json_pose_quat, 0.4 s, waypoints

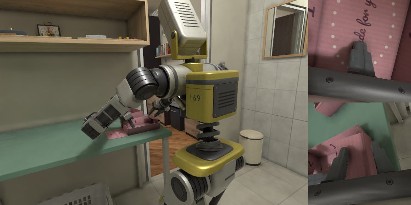R 461 -74 71, 71 24 -66, -10 -89 -43, 40. L 450 82 17, -5 -42 -90, -99 13 -1, 0. Base. Camera -424 482 372, 82 -53 -20, -55 -83 -5
{"right": {"position": [0.461, -0.074, 0.071], "rotation": [0.187, -0.902, 0.133, -0.365], "gripper": 0.040}, "left": {"position": [0.450, 0.082, 0.017], "rotation": [0.162, 0.642, -0.735, 0.147], "gripper": 0.000}, "base": [0.000, 0.000, 0.000]}

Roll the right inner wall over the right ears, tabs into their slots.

{"right": {"position": [0.462, -0.076, 0.067], "rotation": [0.181, -0.905, 0.133, -0.362]}, "left": {"position": [0.455, 0.111, 0.075], "rotation": [0.115, 0.653, -0.741, 0.102], "gripper": 0.078}}
